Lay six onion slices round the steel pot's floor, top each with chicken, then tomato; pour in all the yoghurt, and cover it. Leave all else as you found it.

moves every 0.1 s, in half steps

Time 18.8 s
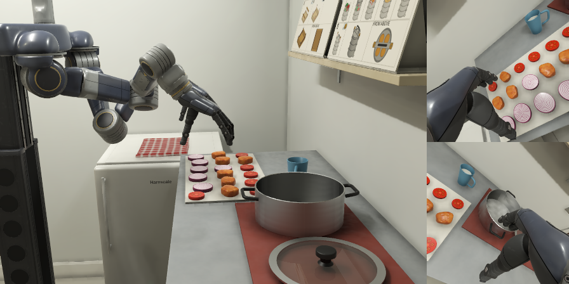C514 R496566520500600500600500505096t515488623i521606624m504606625r487607622l472604602e446544581 L486572627500600500400500495096t515512623i521394624m504394625r487393622l472396602e415572594

R498498500 L498498500
hold
L500496504500500498500
L502490508498498496500
L505484512496496494500e515502511
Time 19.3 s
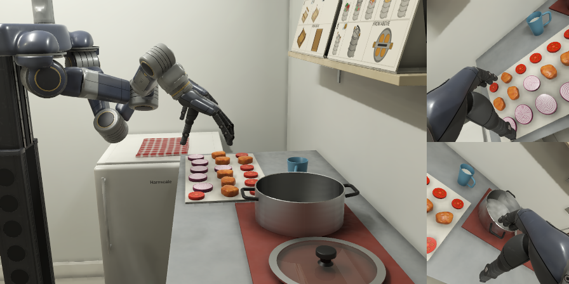C514 R496566520500600500600500505096t515488623i521606624m504606625r487607622l472604602e446544581 L487571628502600499400502494096t515512623i521394624m504394625r487393622l472396602e416571594

L507478516495496490500e519504517
L507472522495496488500e521502519
L510464525493494486500e527500522
L512458529493494484500e532502528
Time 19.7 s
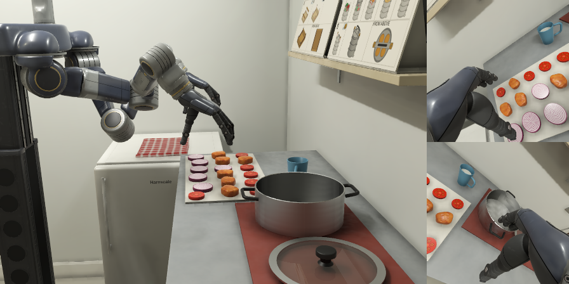C514 R496566520500600500600500505096t515488623i521606624m504606625r487607622l472604602e446544581 L490564633511599495401510490096t515512623i521394624m504394625r487393622l472396602e420572598

L510454533493494482500e534502534
L508448536493494480500e534502538
L508444538495494478500e535502542
L504442540495494476500e535504548
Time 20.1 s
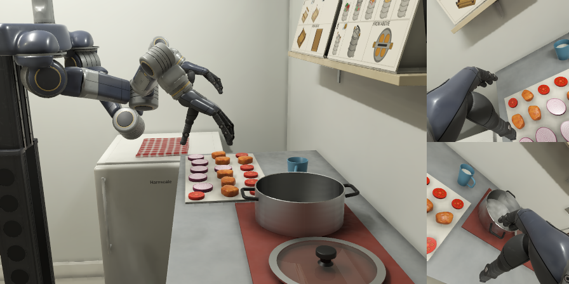C514 R496566520500600500600500505096t515488623i521606624m504606625r487607622l472604602e446544581 L492554639524597492404523485096t515512623i521394624m504394625r487393622l472396602e428572606

L498438542497496476500e535504556
L494436542499496476500e536502562
L490436543499498476500e534502566
L484438541501500476500e530504572
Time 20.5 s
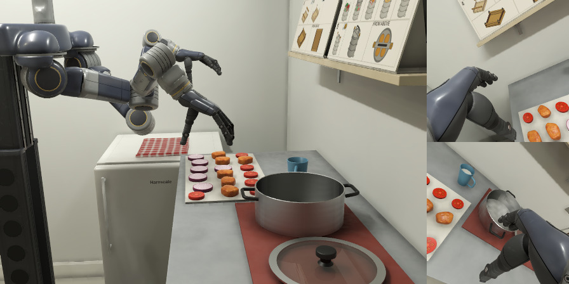C514 R496566520500600500600500505096t515488623i521606624m504606625r487607622l472604602e446544581 L492539650543590492411541482096t515512623i521394624m504394625r487393622l472396602e435572619

L478440537505500478500e525504577
L474446532507500480500e517506581
L470452528509502481500e511506585
L465460524513506483500e505504590
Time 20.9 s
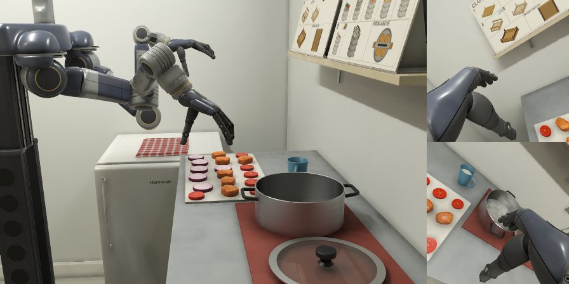C514 R496566520500600500600500505096t515488623i521606624m504606625r487607622l472604602e446544581 L488528656555584496417554485096t515512623i521394624m504394625r487393622l472396602e440573637

L465466520515506487500e499502590
L465472514516506491500e493500593
L467476510518508493500e487496593
L470480508520510495500e481494593
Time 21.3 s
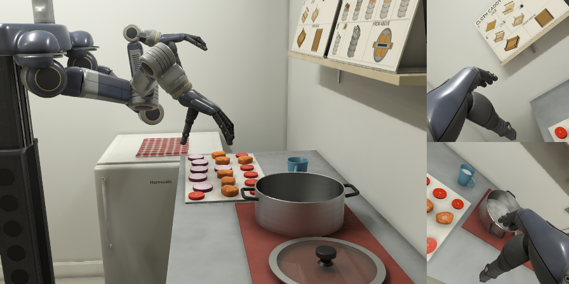C514 R496566520500600500600500505096t515488623i521606624m504606625r487607622l472604602e446544581 L481522660561579504421561497096t515512623i521394624m504394625r487393622l472396602e438572658

L476482507520510497500e476488596
L482486505520510499500e470484596
L486492505520512503500e463480592
L488498507518512505500e453476591
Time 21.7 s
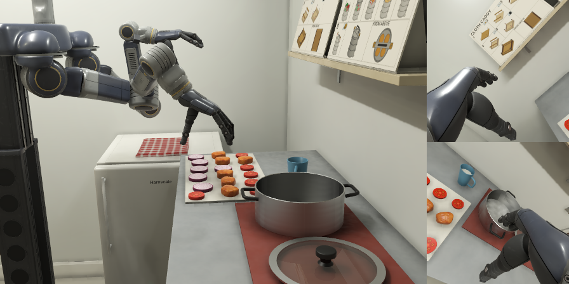C514 R496566520500600500600500505096t515488623i521606624m504606625r487607622l472604602e446544581 L477519662562578512421560515096t515512623i521394624m504394625r487393622l472396602e432568679

L486506507517510509500e447474587
L484516509515510513500e441472580
L483524511511508517500e436470574
L481532513507506522500e432470568
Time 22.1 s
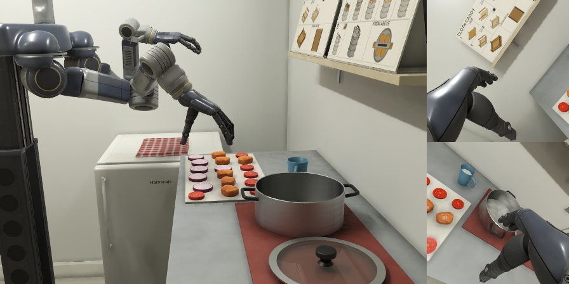C514 R496566521500600500600500505096t515488623i521606624m504606625r487607622l472604602e446544581 L474524664553583517416548526096t515512623i521394624m504394625r487393622l472396602e419562697

L477538517503504524500e427470558
L475542519502502526500e425472551
L471544520500500526500e424472543
L467546520496498526500e424474537
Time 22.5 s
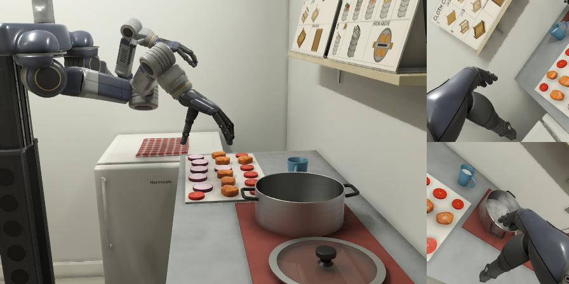C514 R496566521500600500600500505096t515488623i521606624m504606625r487607622l472604602e446544581 L469533668538591517410533527096t515512623i521394624m504394625r487393622l472396602e403555708

L465544518494496526500e426476532
L465542518491496525500e431476522
L465538516489494523500e435478516
R498500498 L465534516489492521500e439478512
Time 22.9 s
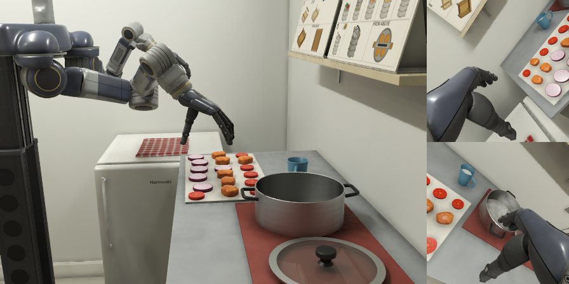C514 R496566521500600500600500505096t515488623i521606624m504606625r487607622l472604602e446544581 L461543672520597512404517522096t515512623i521394624m504394625r487393622l472396602e387550713

L467530514489492521500e446480509
L469528512489494519500e452482505
L472522508491494515500e458484502
L476518505493494512500e466486502
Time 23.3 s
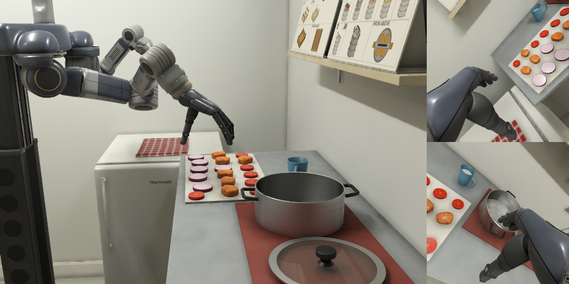C514 R496566521500600500600500505096t515488623i521606624m504606625r487607622l472604602e446544581 L453550675505600504401504515096t515512623i521394624m504394625r487393622l472396602e375547714

L480514503493494510500e474490502
L484510503494496506500e482494499
L488504501496498504500e486496501
L494500498
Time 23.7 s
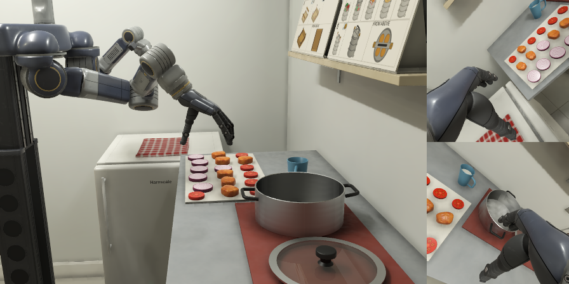C514 R496566521500600500600500505096t515488623i521606624m504606625r487607622l472604602e446544581 L450552676500600500401500513096t515512623i521394624m504394625r487393622l472396602e370545714

hold
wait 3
L496498496
hold
hold
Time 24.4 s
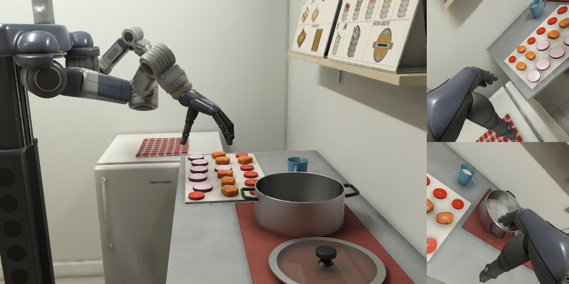C514 R496566521500600500600500505096t515488623i521606624m504606625r487607622l472604602e446544581 L450552676500600500401500513096t515512623i521394624m504394625r487393622l472396602e370545714

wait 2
R498496492500502498500
R497490484498504496500
R498482474496506494500e507510484
R498476464494508492500e511516475
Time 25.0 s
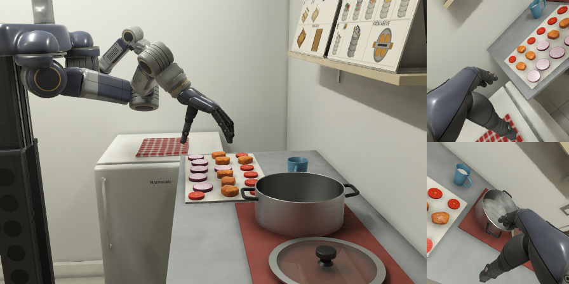C514 R496564518502600498600498502096t515488623i521606624m504606625r487607622l472604602e447545579 L450552676500600500401500513096t515512623i521394624m504394625r487393622l472396602e370545714

R495470456492510492500e512518471
R493464450489512491500e514520465
R493458444487512487500e516522457
R488452441483514485500e513528453
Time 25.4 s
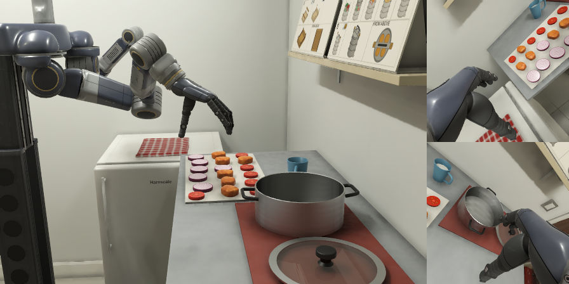C514 R496556507510599490599490495096t515488623i521606624m504606625r487607622l472604602e450549572 L450552676500600500401500513096t515512623i521394624m504394625r487393622l472396602e370545714

R484446437481514485500e513532447
R482444439481514485500e512532437
R480444441479514487500e510534431
R477444447477512487500e504538426
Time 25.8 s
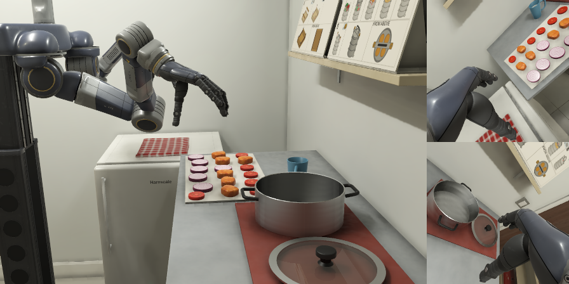C514 R493545495517595476597479487096t515488623i521606624m504606625r487607622l472604602e453556558 L450552676500600500401500513096t515512623i521394624m504394625r487393622l472396602e370545714

R475446455475510487500e497538422
R476450461473508490500e491538420
R476456469474506494500e487538417
R479464479476504493500e479536415
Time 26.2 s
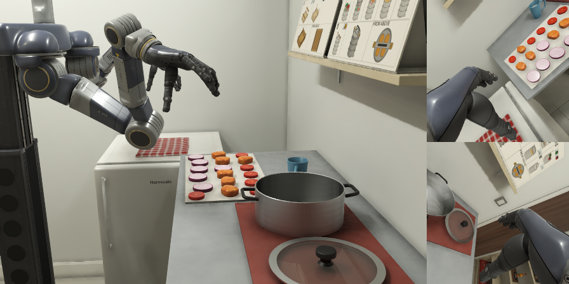C514 R488532485523586454594468486096t515488623i521606624m504606625r487607622l472604602e452564541 L450552676500600500401500513096t515512623i521394624m504394625r487393622l472396602e370545714

R483470487478500493500e473536413
R490472495480496493500e469528410
R498472502485492491500e465520408
R509472512491486486500e463510408
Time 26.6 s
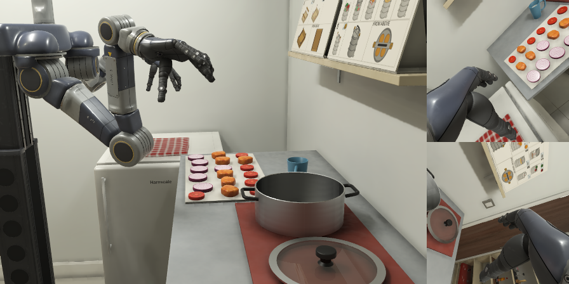C514 R487526483527577443592462492096t515488623i521606624m504606625r487607622l472604602e445570521 L450552676500600500401500513096t515512623i521394624m504394625r487393622l472396602e370545714

R515472519497480484500e461502408
R516472527503476486500e459492408
R510474533507474488500e455482409
R504484536510474493500e451478413
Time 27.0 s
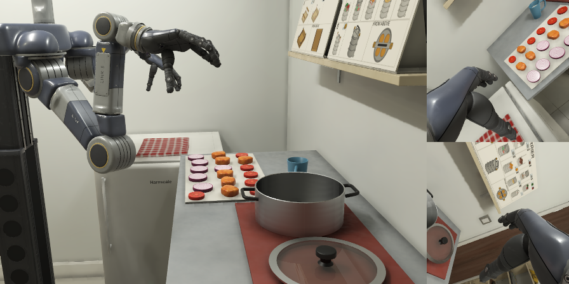C514 R491520489545573449587452507096t515488623i521606624m504606625r487607622l472604602e436568501 L450552675500600500401500513096t515512623i521394624m504394625r487393622l472396602e370545714

R496494536510474499500e445474417
R488506537508474506500e439472421
R480518537509476510500e434470428
R472530536511478515500e430468434
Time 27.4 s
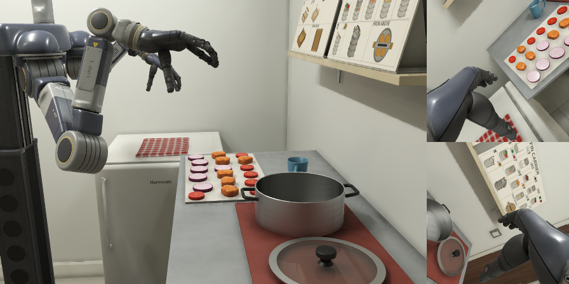C514 R489522498549578462587455520096t515488623i521606624m504606625r487607622l472604602e423562483 L450552675500600500401500513096t515512623i521394624m504394625r487393622l472396602e370545714

R464538530511482521500e428466442
R459546526514486525500e427466450
R455550523516488527500e427468458
R451554519516490529500e430470466
